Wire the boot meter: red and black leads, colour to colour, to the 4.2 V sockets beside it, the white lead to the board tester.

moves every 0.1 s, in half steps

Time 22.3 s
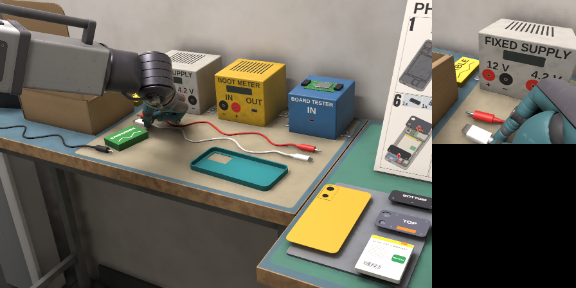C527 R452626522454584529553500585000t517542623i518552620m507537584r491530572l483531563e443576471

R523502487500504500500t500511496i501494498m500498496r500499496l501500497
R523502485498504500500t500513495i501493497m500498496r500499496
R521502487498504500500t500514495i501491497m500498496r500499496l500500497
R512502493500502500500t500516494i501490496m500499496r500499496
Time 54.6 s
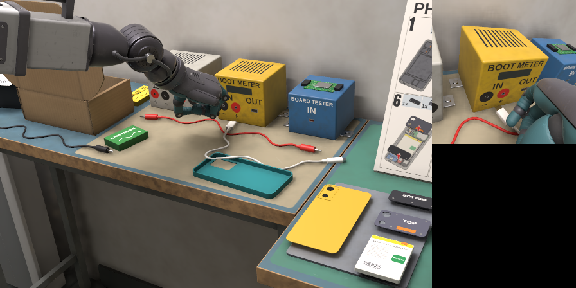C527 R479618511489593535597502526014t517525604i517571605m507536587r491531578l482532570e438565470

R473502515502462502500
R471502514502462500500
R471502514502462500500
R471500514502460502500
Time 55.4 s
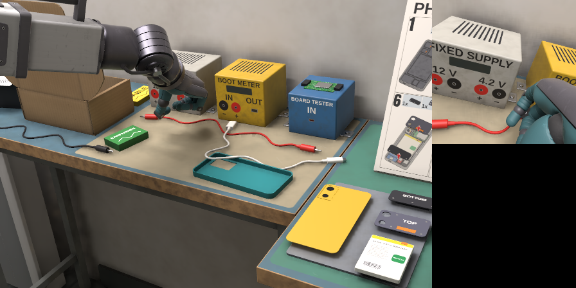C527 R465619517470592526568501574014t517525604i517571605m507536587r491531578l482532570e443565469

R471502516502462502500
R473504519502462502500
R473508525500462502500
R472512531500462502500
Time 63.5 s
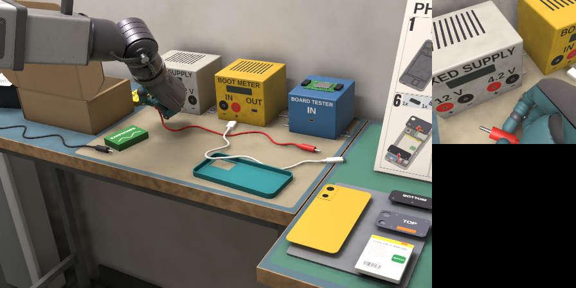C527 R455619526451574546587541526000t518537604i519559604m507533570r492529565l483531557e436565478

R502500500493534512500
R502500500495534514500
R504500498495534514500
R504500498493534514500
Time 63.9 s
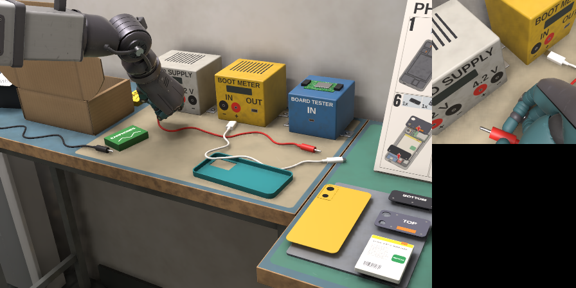C527 R455619526456572554587549505000t518537604i519559604m507533570r492529565l483531557e433563480

R502502500493534514500
R502504500493534514500
R504506498493534514500
R504508498493534514500
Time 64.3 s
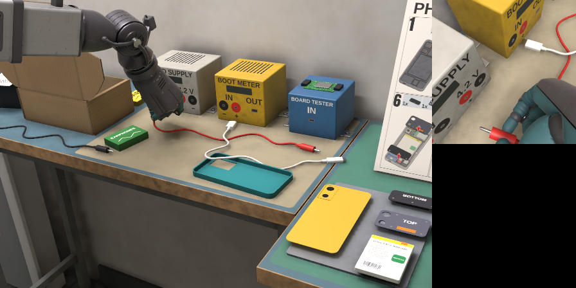C527 R456619526464571561580557481000t518537604i519559604m507533570r492529565l483531557e432562483

R504510498493532514500
R506510500493530512500
R506510500495524510500
R504508500498518508500
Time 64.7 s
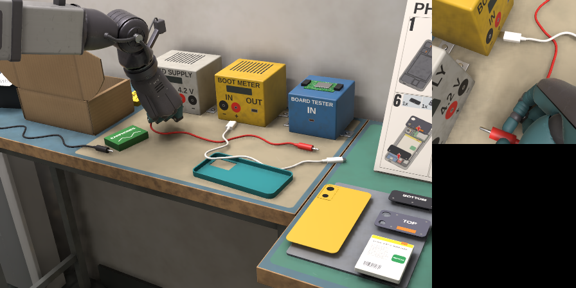C527 R457622525472570565566563460000t518537604i519559604m507533570r492529565l483531557e432562486

hold
hold
R502500500498500500500
hold
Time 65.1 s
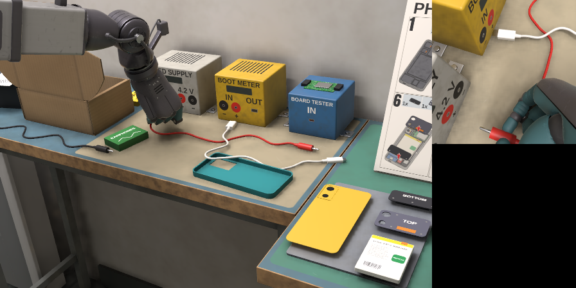C527 R457622525474570566564564457000t518537604i519559604m507533570r492529565l483531557e432563486

hold
R511500517
R520500531
R522500535
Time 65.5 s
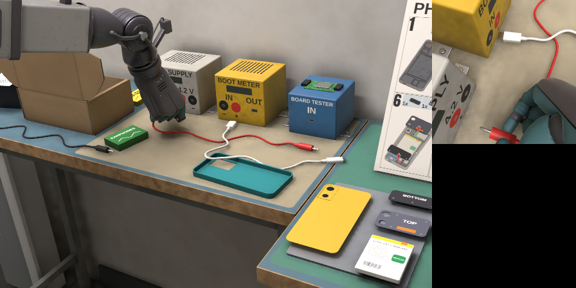C527 R460622528473571566564564457000t518537604i519559604m507533570r492529565l483531557e435563489

R519500527
R511500517
hold
hold
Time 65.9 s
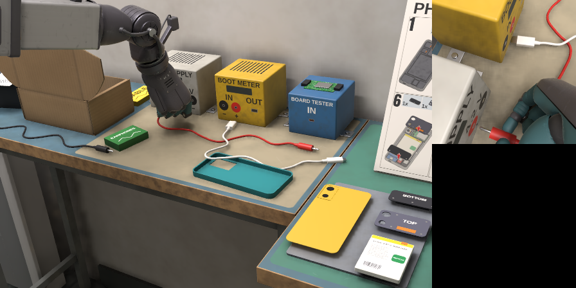C527 R462622532473571566564564457000t518537604i519559604m507533570r492529565l483531557e437563493

hold
R506500504
R509500511
R509500513
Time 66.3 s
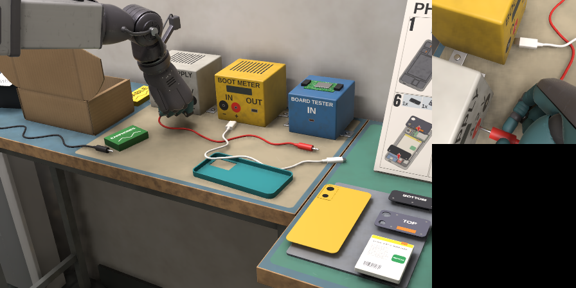C527 R463622533474571566564564457000t518537604i519559604m507533570r492529565l483531557e438563494

R507500510
hold
hold
hold
Rt501509495i502491494m500500501l500500501
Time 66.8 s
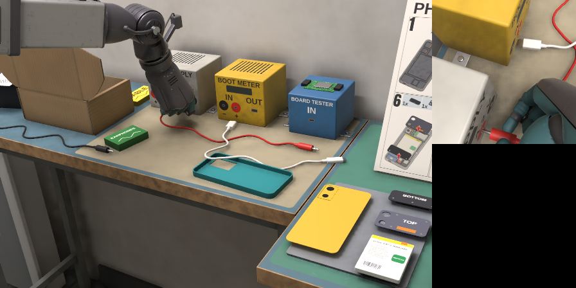C527 R464622534474571566564564457000t517537604i519559604m507533570r492529565l483531557e439563495

R502502502t502513493i503487492
R506502508t502513492i503487491
R507502512t502514492l501500500
R511500517t503517489i503486490m500500499
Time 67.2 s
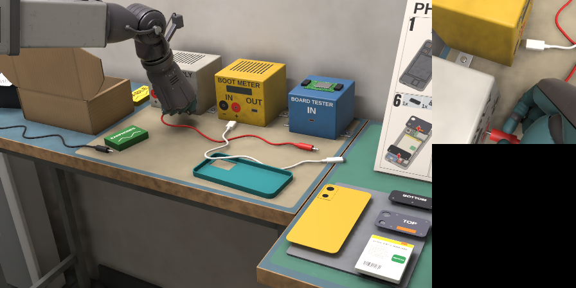C527 R464622536474571566564564457000t516537604i519557602m507533571r492529564l483531557e439563496

R511500519t504520487i504484489
R513500519t505522484i504482486r499500498
R513502519t506524482i505480484
R507502510t507526479i506478481
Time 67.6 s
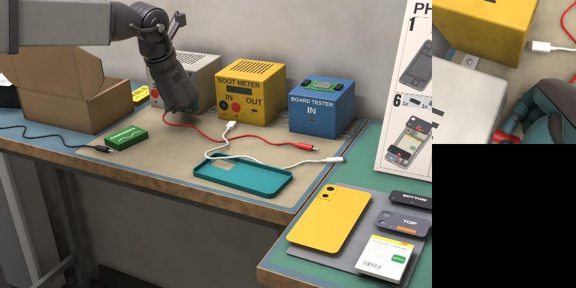C527 R465622537474571566564564457000t514537604i519557603m507533570r492529564l483531557e441563498

R504502504t508527478i506477479
hold
hold
Rt504515490i503487491r500500499
R504502504t500499500i499500500r501500500l501500500
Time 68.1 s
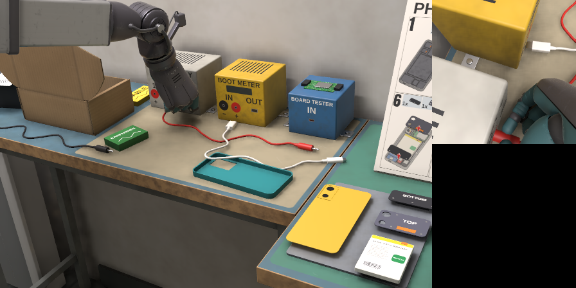C527 R465622537474571566564564457000t514538604i519557603m507533570r492529564l483531557e441563498

Ri500501500r499500500l500501500
Rt500499500r499500500l499500500
Rt501499499i500501500l500500501
Rt501498500i500501501l501500500
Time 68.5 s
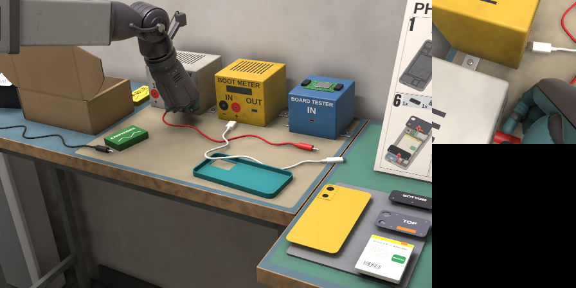C527 R466622538474571566564564457000t513536604i519558603m507533570r492529564l482531557e441563498

Rt500494501i499505501m500500501l501500501
Rt501491500i498510502m500502505r500500503l500501504
Rt503492500m500501511r500502510l500500506
Rt503498499i499504500m500501507l500501510
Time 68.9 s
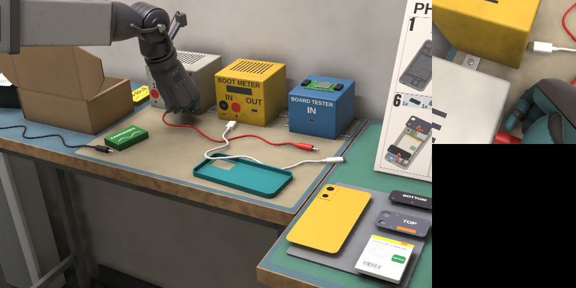C527 R466622538474571566564564457005t514529605i518565605m507533573r492529566l482531559e441563498

Rm499502510r500501506l500500506
Rt501502500i500499500m499502507r500501505l500501506
Rm499502507l500500504
Rm500501503l500501504
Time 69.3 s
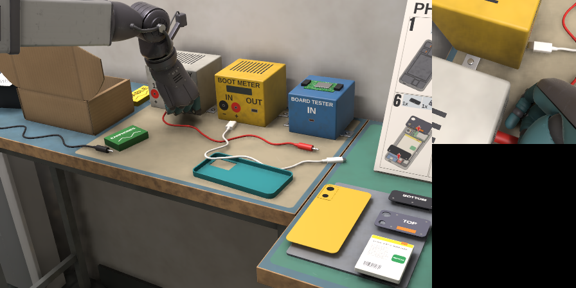C527 R466622538474571566564564457008t517529604i518567605m506535585r492531577l482532568e441563498

R502492492m500501502
R505478480l500501502
R514472465500498496500
R525476453499498488500
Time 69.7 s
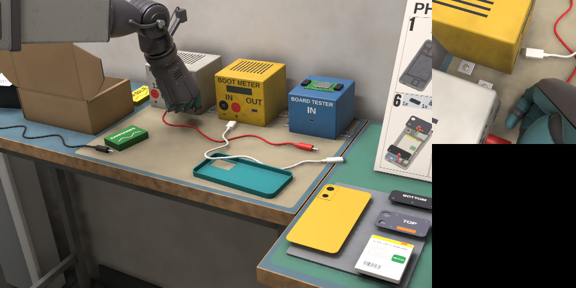C527 R466619535474571566564564457007t517529604i518567605m506536586r492531578l482532570e441560494

R533486452495496480500
R534496464493494474500
R535500474492494470500
R533502478492494468500
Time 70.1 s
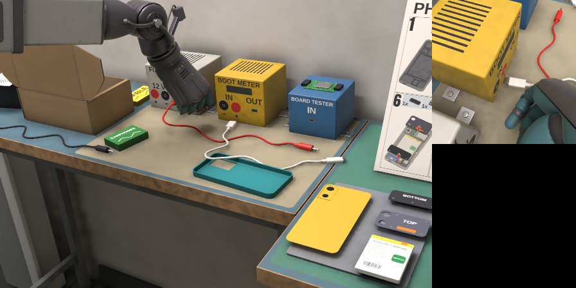C527 R474617525485577561576549458008t517529604i518567605m506536587r492531578l482532570e440560488

R531502480492494468500
R529502480492494468500
R531502480492494468500
R533506478492494468500
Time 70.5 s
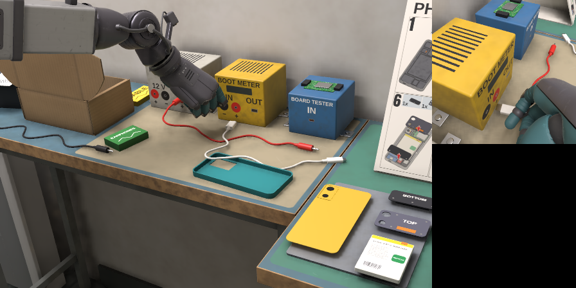C527 R482617520501583556588527460008t517529604i518567605m506536587r492531578l482532570e437563485

R535512476492494468500
R537518474492494472500
R535522476493494476500
R531526478497496482500
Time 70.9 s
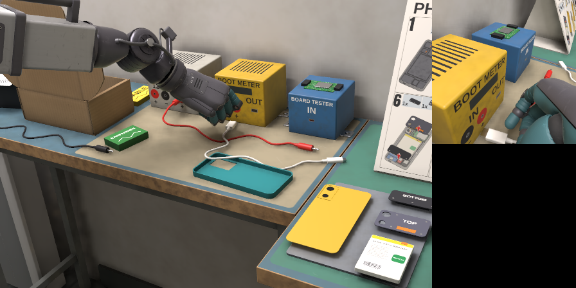C527 R489620515514584552593508463008t517529604i518567605m506536587r492531578l482532570e436570481

R523520483499498488500
hold
hold
hold
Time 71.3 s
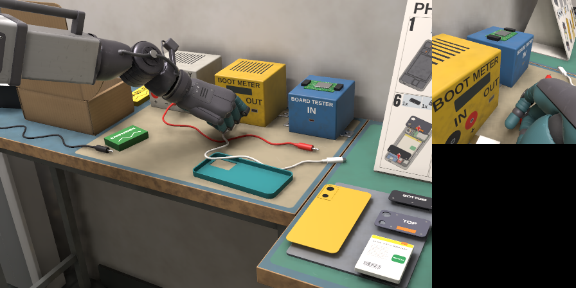C527 R493623512519583552593500465008t517529604i518567605m506536587r492531578l482532570e437574479

R507512520t500499500i500501500
R512526535498500500500
R512532531
R507530518
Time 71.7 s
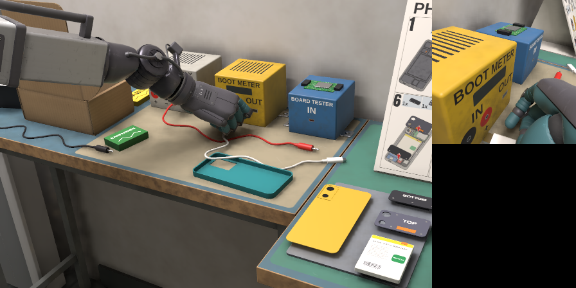C527 R494627517519584551594500465009t517528604i518568605m506536587r492531578l482532570e440578484

R504528508
R500524502
R500516500
Rr499500500
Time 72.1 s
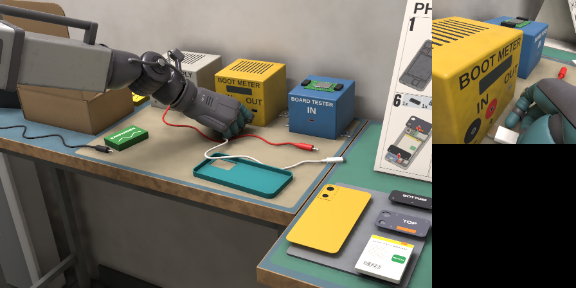C527 R495631518520584550594499465009t518528604i518568604m506536587r492531578l482532570e440580485

Ri499500501
Rr499501500
Rt499501500i499499501
Rt500505501i500496501
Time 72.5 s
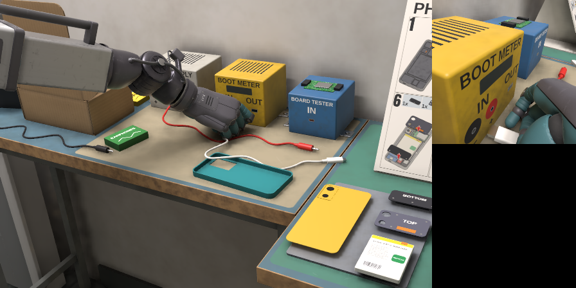C527 R495631518520584550594499465009t518528603i518568604m506536587r491531578l482532570e440580486

hold
Ri500496500
R500516502
Rt499502500i500496500
Rt499497500
hold
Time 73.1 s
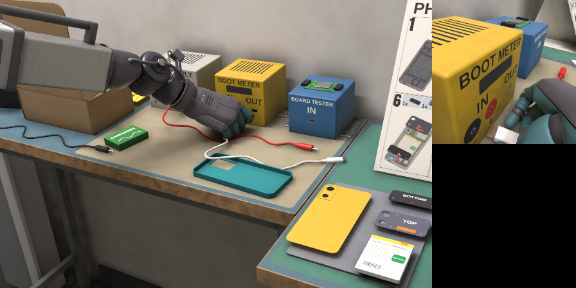C527 R495631518520584550594499465005t519532604i519567604m506536587r491532578l482532570e440580486

hold
hold
Ri500496500
hold
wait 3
